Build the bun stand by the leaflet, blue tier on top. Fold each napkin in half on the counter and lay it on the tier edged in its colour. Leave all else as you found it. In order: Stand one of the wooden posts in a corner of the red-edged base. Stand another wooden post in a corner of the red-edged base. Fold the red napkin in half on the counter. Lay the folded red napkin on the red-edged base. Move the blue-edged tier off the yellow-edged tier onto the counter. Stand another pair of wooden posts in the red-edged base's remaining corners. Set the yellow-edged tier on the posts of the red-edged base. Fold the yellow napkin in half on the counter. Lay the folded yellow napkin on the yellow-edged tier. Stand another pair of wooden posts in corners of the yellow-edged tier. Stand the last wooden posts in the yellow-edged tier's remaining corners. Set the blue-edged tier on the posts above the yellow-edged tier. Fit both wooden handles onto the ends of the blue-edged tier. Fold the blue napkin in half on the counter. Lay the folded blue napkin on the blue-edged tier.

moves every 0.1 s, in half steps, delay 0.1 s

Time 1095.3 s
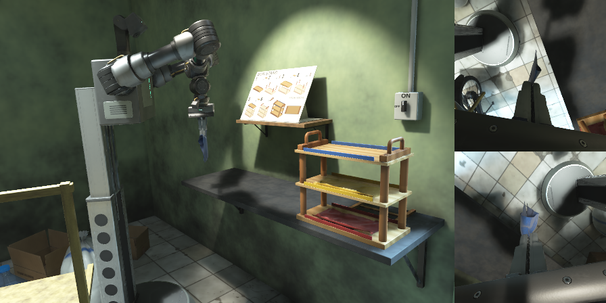C510 R474543608500600501400500503002e480446551 L475543654500600500600500497002e490449705

B500500414
B500500416
B500500417
B500500418
B500500421
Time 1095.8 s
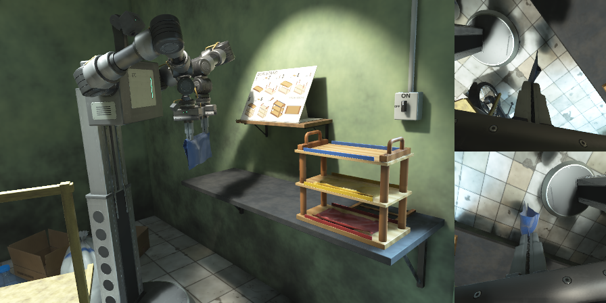C510 R461543580500600501406500534002e450446524 L477543623500600500594500466002e506449667

B500500424
B500500429
B500500434
B500500438
L501500504 B500500443
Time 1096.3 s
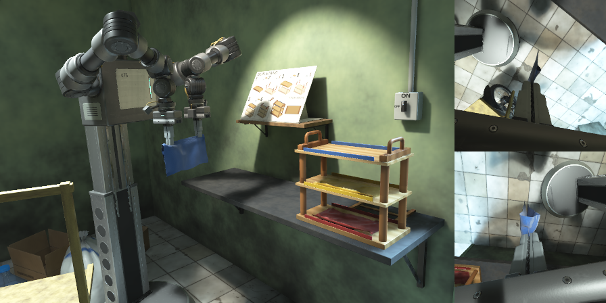C510 R444543560500600501418500558002e419446509 L470543598500600500582500442002e510449634

B500500448
R500500500 B500500454
B500500460
B500500466
B500500473
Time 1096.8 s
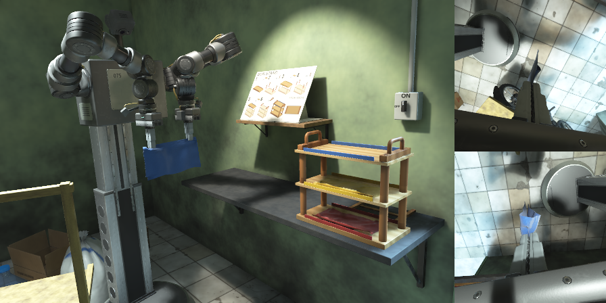C510 R430543550501600500430500571002e398446504 L463543582500600500570500429002e509449612

L503500503 B500500480
B500500486
R502500501 L503500503 B500500493
B501500498
B505500500
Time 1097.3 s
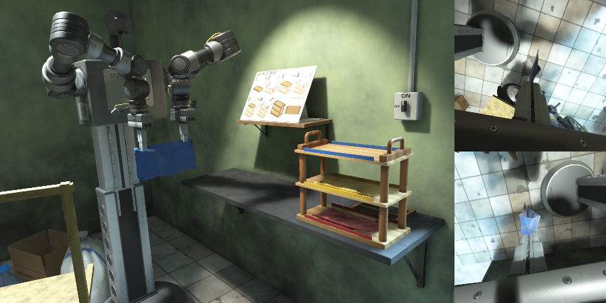C510 R425543547501600500434500575002e392446504 L460543578500600500566500425002e508449606

B511500501
B517500501
R502502493501498502500 B522500501
R502502493 B527500501
B532500501
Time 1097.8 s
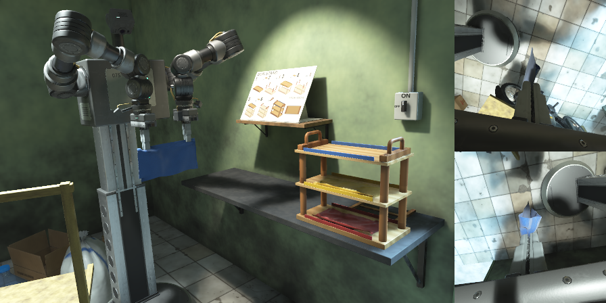C510 R431543542500600500433500574002e399447497 L465543572500600500566500425002e514449599

B537500500
B541500500
B546500501
B551500501
B553500501
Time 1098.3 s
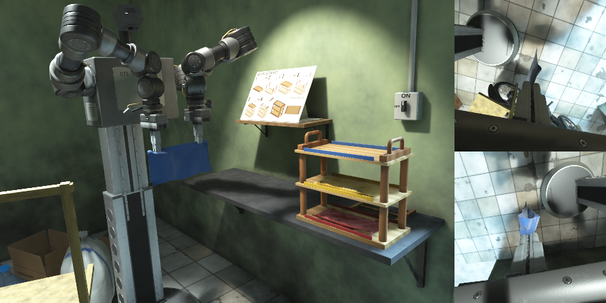C510 R445543526500600500433500574002e415446480 L480543556500600500567500425002e529449583

B558500500
B561500501
L501500502 B565500501
B567500501
B568500501
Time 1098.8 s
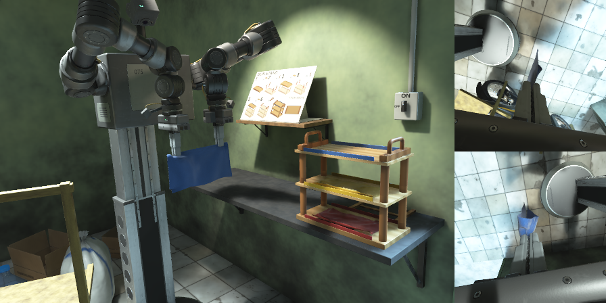C510 R467543502500600500433500574002e437446455 L501543533500600500567500426002e552449559

B570500501
B573500501
B572500501
B572500501
B573500501
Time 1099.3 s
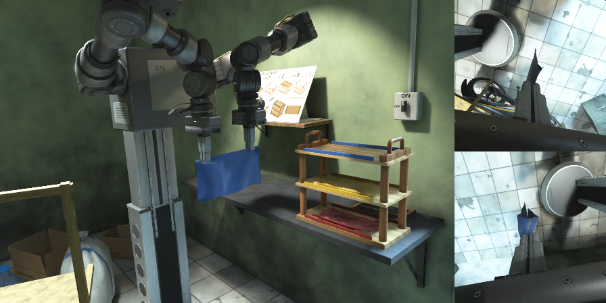C510 R496543471500600501432499574002e463447427 L530543502500600500567500426002e577449531

B574500501
B573500501
B571500501
B570500501
B569500501
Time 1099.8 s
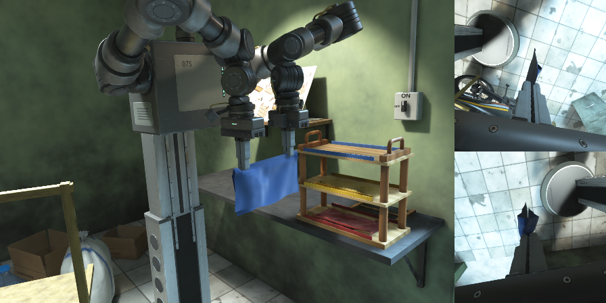C510 R520543446500600501432499573002e489447399 L553543477500600500567500426002e603449503

B566500501
B563500501
B559500500
B556500500
B552500501
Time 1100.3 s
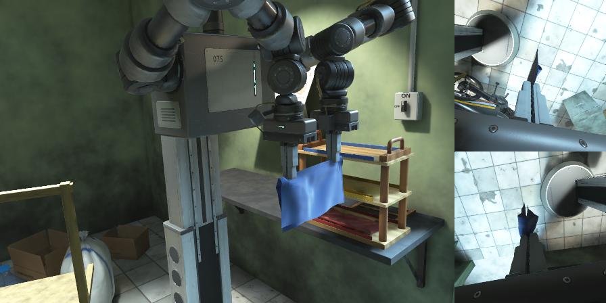C510 R543543421500600501432499573002e512447375 L577543452500600500567500426002e626449479

B548500501
B544500501
B540500500
B535500500
B530500500
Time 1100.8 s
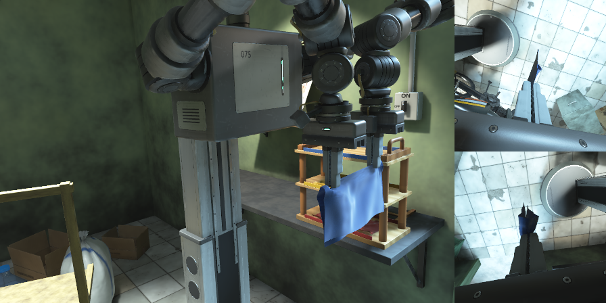C510 R559543403500600501432499573002e528447358 L593543434500600500568500426002e641449463

B524500500
B519500500
B514500500
B509500500
B504500501
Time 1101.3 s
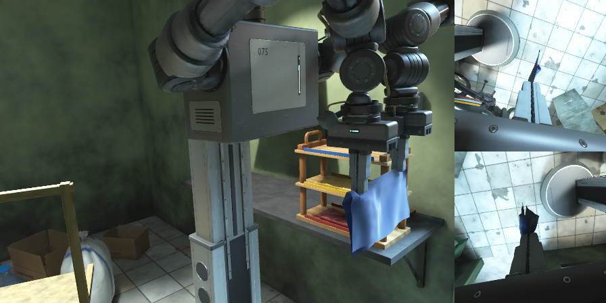C510 R567543396500600501432499573002e534447351 L600543427500600500568500426002e648449456

B500500504
B499500510
B500500517
B500500525
L505502503500498500500 B500500532
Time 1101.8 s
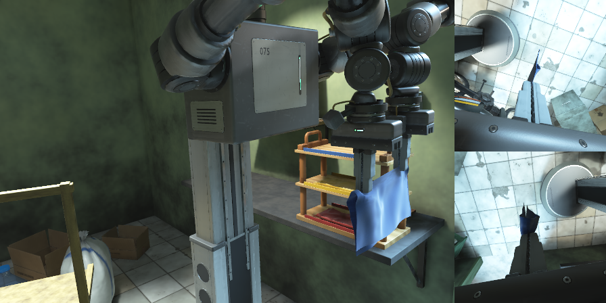C510 R569543397500600501429500571002e540447352 L602543429500600500570500429002e649449462

B500500539
B500500545
R499498502 B500500550
L499498504 B500500556
R500500500 B500500562
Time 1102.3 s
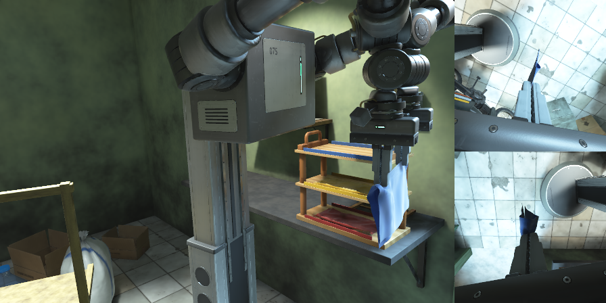C510 R584543408500600501418500557002e562446358 L610543446500600500582500443002e651449485

B500500567
B500500571
L501500504 B500500574
R498498501 B500500578
B500500580
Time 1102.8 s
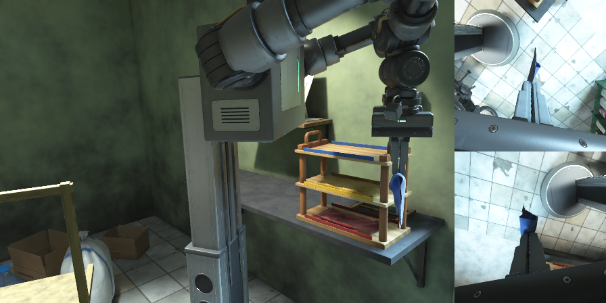C510 R602543428500600501406499533002e593447374 L617543471500600499594500467002e645449520

B500500583
B500500584
R500500500 B500500587
L499500502 B500500588
B500500587
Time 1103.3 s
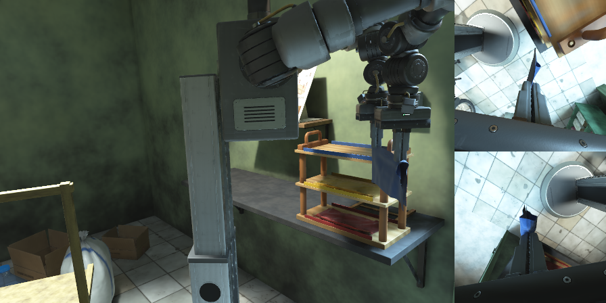C510 R614543457499600500400499502002e623447403 L615543503500600500600500498002e627449557

B500500585
B500500584
B500500582
B500500581
B500500578
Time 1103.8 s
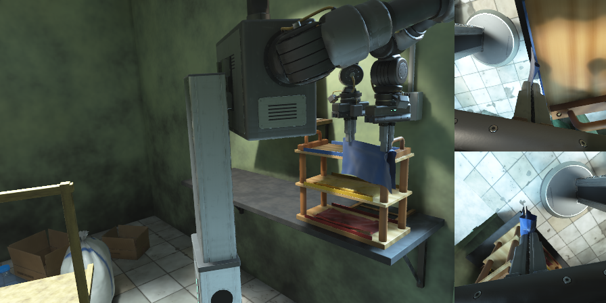C510 R617543484499600500403499474002e642447439 L605543529500600500597500526002e598449587

B500500573
B500500569
B500500564
R501500496 L499500498 B500500559
B500500555
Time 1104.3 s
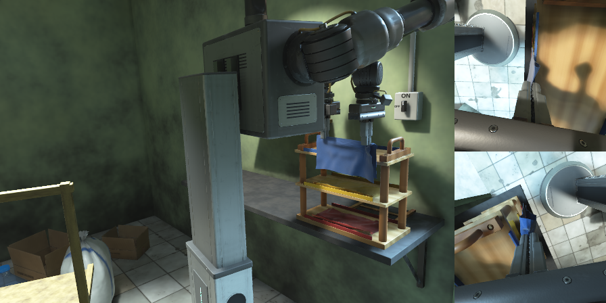C510 R613543510499600500413499450002e649447471 L590543550500600500587500550002e570449603

B500500549
B500500542
B500500536
B500500529
B500500522
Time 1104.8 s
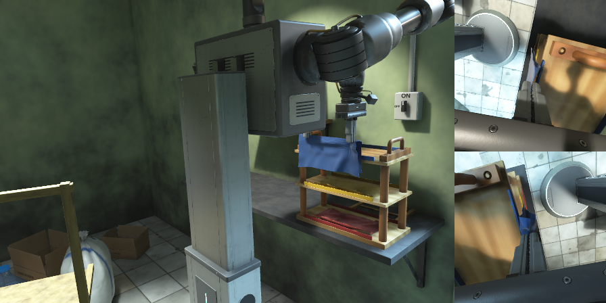C510 R607543525499600500423500437002e649447490 L578543560501600500577500563002e551449610

R503500495 L501500498 B500500515
B500500508
hold
hold
hold
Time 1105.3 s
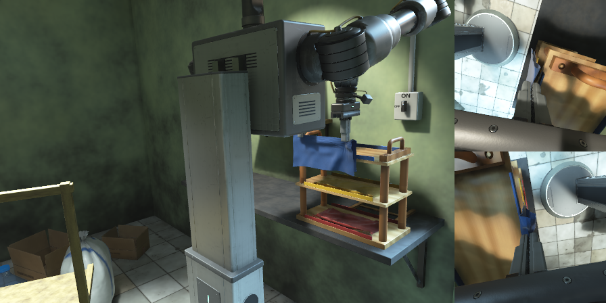C510 R605543528499600500425500434002e649447494 L575543562501600500575500566002e547449611

R500500500 L500500500500500500500
hold
hold
hold
hold
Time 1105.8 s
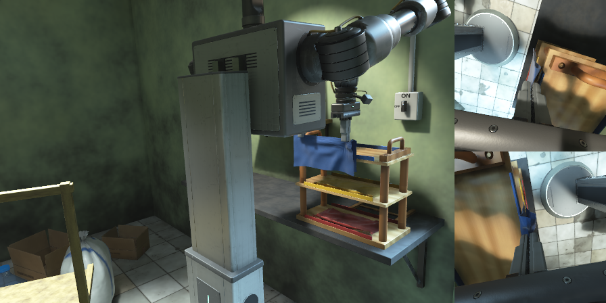C510 R605543528500600500425500434002e649447494 L575543562501600500575500566002e547449611

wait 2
R499492496 L499492498
R500484494 L501484496
R502474491500502500500 L503474495502502499500
R503466489 L502468493
R503462487500504500500 L504462491500504500500
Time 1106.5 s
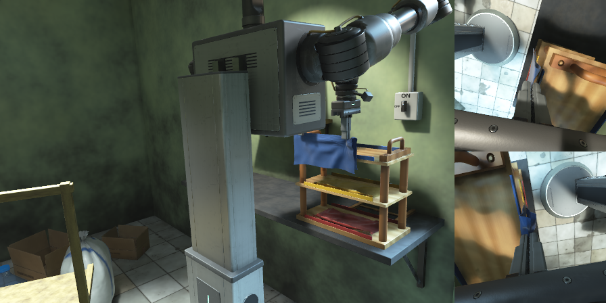C510 R606539526499600500424500435002e649443491 L576539561501600500576499565002e547445609

R503462489501502498500 L504462491
R501464489499502498500 L504464493502502499500
R501464489499502498500 L504464493502502499500
R503462487500504500500 L504464493
R503462487 L506462492500504500500
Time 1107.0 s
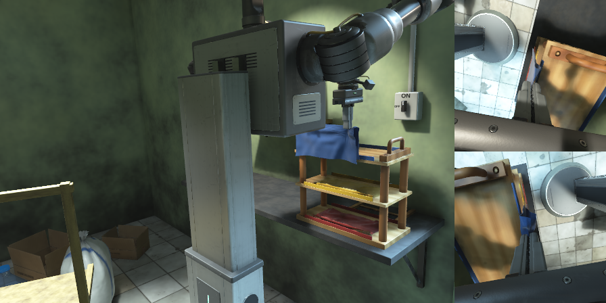C510 R606530524501600501423501436002e648436486 L577530559501600501577499564002e545438607

R505462488499502498500 L506462490
R505464488499502498500 L506464492502502499500
R509470493 L512470497502502499500
R515478500500502500500e498480478 L515478502
R525486508e500488484 L524486510
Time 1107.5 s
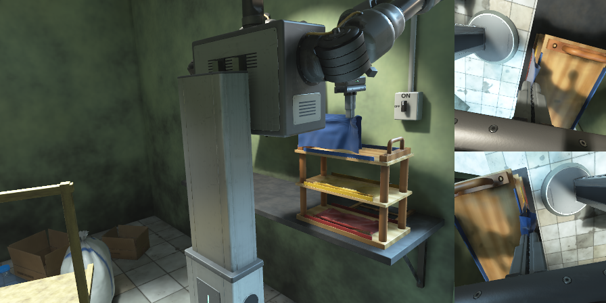C510 R608521522501600501422502438002e648430480 L580521558502600501579498562002e544433604

R531492514 L531492516e502490491
R534494518501500498500 L534496520502500499500e502482485
R536496517 L534496518e501476481
R535494515 L533494516e502482485
R533496514 L532494518
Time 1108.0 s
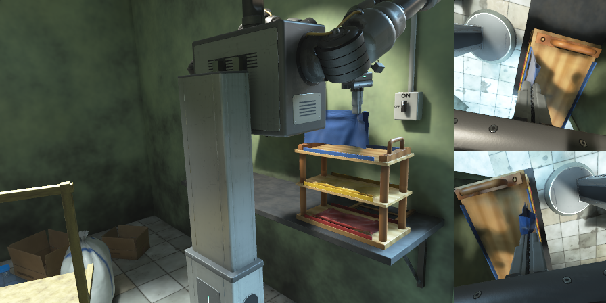C510 R615520525502600502421503438002e649430477 L587520561502600502579498562002e544429601

R532496518 L533496520501500498500
R535498521499500498500 L534500524
R535500523 L536502525
R535504523 L536504525
R535504523 L534504526
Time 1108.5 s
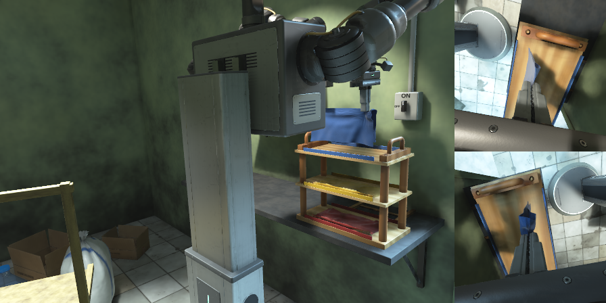C510 R624519530502600502421503438002e650431477 L596519566503600502579497562002e547430600

R535502523 L534504524
R535502523 L534502526
R534504524 L534504526
R534504526 L535504528
R536504525 L535504528
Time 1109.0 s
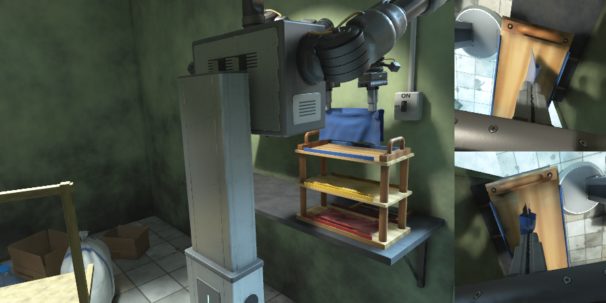C510 R633520536502600502421503438002e650433480 L605520572503600502579497562002e550433598

R536502525 L536504525
R535502523 L534504524e516502483
R531504521 L531504523
R526506520 L526504520
R521506517e494500510 L521506517
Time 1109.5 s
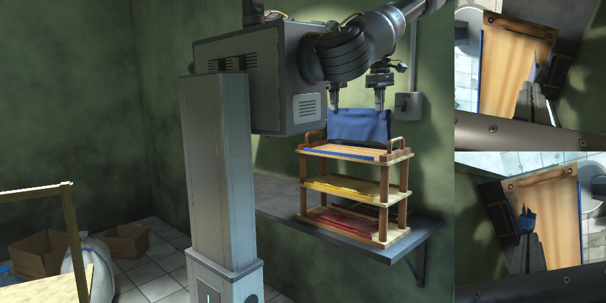C510 R641521543502600502421503438002e650435483 L613521579503600502579497562002e554434595

R518506514 L517508516
R516506512 L514508515
R515508510 L514508513
R513508509 L513506511
R510506506 L510506508
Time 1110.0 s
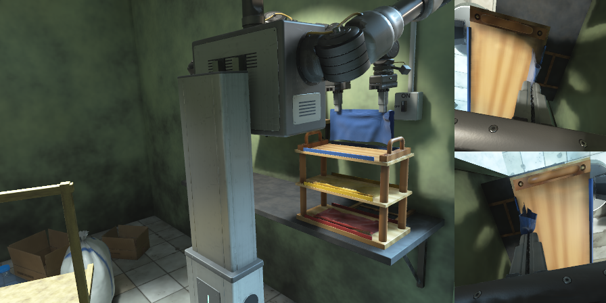C510 R646523546502600502421503438002e649437486 L618523582503600502579497562002e557436593

R505502503
hold
L498498501
hold
hold
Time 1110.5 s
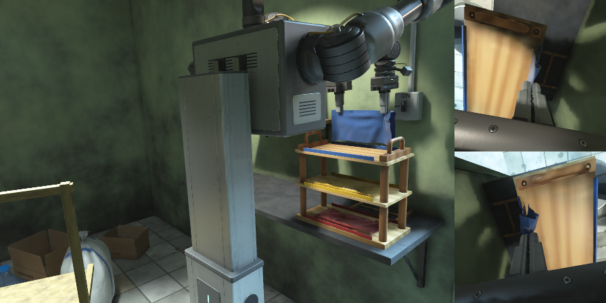C510 R647523547502600502421503438002e649437486 L619523583503600502579496562002e557437593

hold
hold
hold
hold
hold
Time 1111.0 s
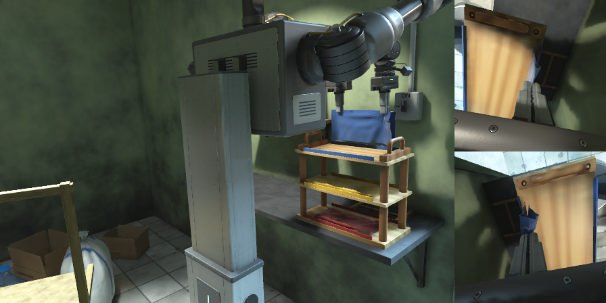C510 R647523547502600502421503438002e649437486 L619523583503600502579496562002e557437593

R500502500 L498502501
R502506501501500498500 L501506502
R502510501 L502510501502500499500
R502512501 L502512501
R499512498501500498500 L498514499503500497500
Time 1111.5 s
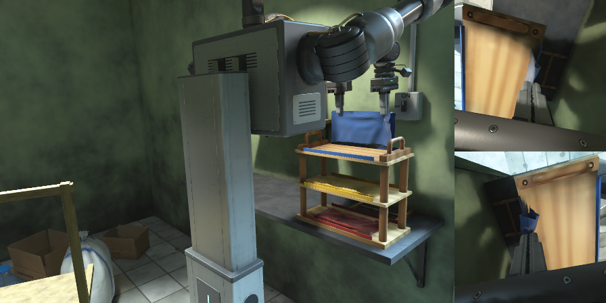C510 R647525547503600503421504438002e649438486 L619525583503600503579496562002e558438593

R495514495 L493514496
R487514489503500497500 L487512491503500495500
R484514486503500497500 L484512488503500495500
R483514484503500495500 L482514486
R482514486503500495500 L482516486503500497500
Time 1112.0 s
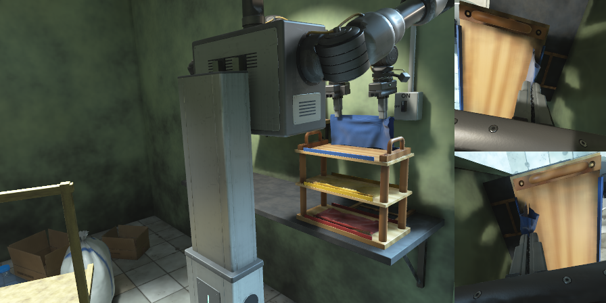C510 R644529545506600505422508439002e651440484 L616529581507600505578492562002e556439596

R482516486503500495500 L482516488503500497500
R484516486503500497500 L482516488503500497500
R484516486503500497500 L482516488503500497500
R484516486503500497500 L482518486503500497500
R484518486503500495500 L482518486503500495500
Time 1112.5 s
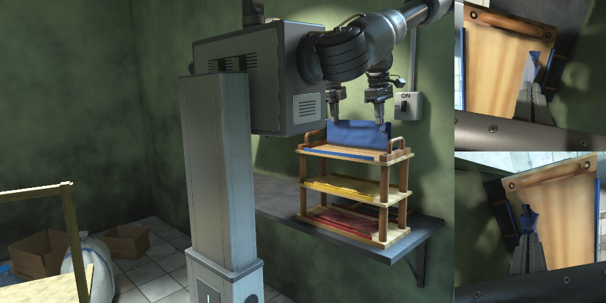C510 R640533542510599508422513439002e653441482 L612533578510599508578487561002e554441599

R484520486503500495500 L482518486503500495500
R484522486503500495500 L482520488505500496500
R484522486503500495500 L482522488505500496500
R484522486503500495500 L482524488505500496500
R484522486503500495500e498504507 L484522488503500495500e502504499
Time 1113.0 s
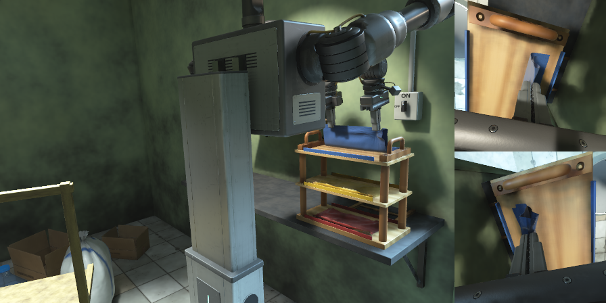C510 R636538538514598511422518439002e654444483 L608538574514598511577482561002e555443600

R484522486503500495500 L484522488503500495500
R484520488503500495500 L482520488505500495500
R484520486503500495500 L482520486505500495500
R484520486503500495500 L482520488
R484520488505500495500 L484520488503500497500
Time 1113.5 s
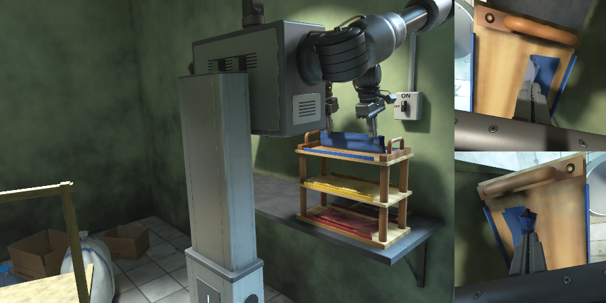C510 R631544535518597514423523440002e654446485 L603544571519597514576477560002e556445600

R484520488505500495500 L484520488505500495500
R486520487503500495500 L484520488505500495500
R486520487503500495500 L485520490505500495500
R484520488503500495500 L485520490
R484520488503500495500 L484520488503500497500
